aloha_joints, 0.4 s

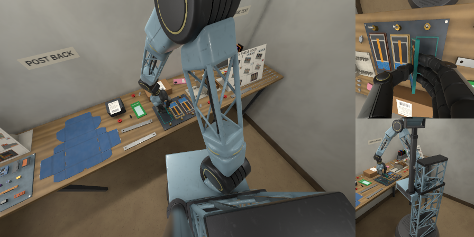R joints -28 26 3 122 -26 39 -56, 548 210 107, 9 -24 -97, -30 92 -26, 2, tips 0 -14 175, 30 11 178, 0 11 177, -30 10 177. Torso joints 489. Base. Camera 8 193 805, 52 -7 -85, -14 -99 0
[-0.490, 0.451, 0.058, 2.123, -0.460, 0.676, -0.973, 0.01, 0.000, -0.014, 0.175, 0.030, 0.011, 0.178, 0.000, 0.011, 0.177, -0.030, 0.010, 0.177, 0.489, 0.000, 0.000, 0.000]

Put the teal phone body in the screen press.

[-0.522, 0.498, 0.047, 2.138, -0.505, 0.621, -0.936, 0.00, 0.000, -0.001, 0.169, 0.030, 0.006, 0.175, 0.000, 0.006, 0.176, -0.030, 0.006, 0.176, 0.489, 0.000, 0.000, 0.000]
